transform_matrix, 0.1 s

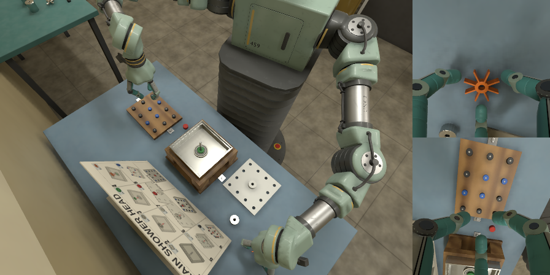R 401 -307 171, 0 0 -100, -82 57 0, 35, tips 0 -26 147, 22 13 147, -22 12 147. L 633 283 19, 0 0 -100, 74 67 0, 62, tips 0 39 146, 34 -20 147, -34 -19 147. Base. Camera 744 160 818, -40 -26 -88, -52 85 -1
right matrix: -0.566 -0.824 -0.002 0.401 -0.824 0.566 0.000 -0.307 0.001 0.001 -1.000 0.171; gripper: 0.035; thumb: 0.000 -0.026 0.147; index: 0.022 0.013 0.147; middle: -0.022 0.012 0.147
left matrix: -0.669 0.744 0.000 0.633 0.744 0.669 0.002 0.283 0.001 0.001 -1.000 0.019; gripper: 0.062; thumb: 0.000 0.039 0.146; index: 0.034 -0.020 0.147; middle: -0.034 -0.019 0.147
base: 0.000 0.000 0.000

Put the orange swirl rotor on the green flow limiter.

right matrix: -0.566 -0.824 -0.002 0.401 -0.824 0.566 0.000 -0.307 0.001 0.002 -1.000 0.171; thumb: 0.000 -0.025 0.147; index: 0.022 0.013 0.146
left gripper: 0.044; thumb: 0.000 0.027 0.146; index: 0.024 -0.014 0.147; middle: -0.024 -0.013 0.147
